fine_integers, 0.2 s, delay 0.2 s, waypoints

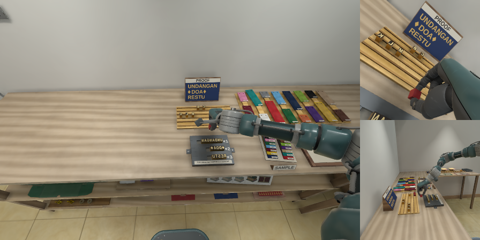R 555 -177 65, 9 0 -100, 100 -1 9, 6, tips 15 31 124, 16 59 125, 7 44 66, -10 41 58, -21 41 53. Base. Camera 129 -8 651, 62 -3 -78, -5 -100 0
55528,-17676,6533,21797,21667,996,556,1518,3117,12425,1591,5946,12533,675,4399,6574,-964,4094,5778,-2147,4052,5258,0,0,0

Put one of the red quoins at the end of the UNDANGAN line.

52366,-14296,6491,21516,21388,1520,0,1606,4210,12068,1776,4960,12247,674,4402,6311,-965,4179,5608,-2145,4136,5083,-12,-34,1
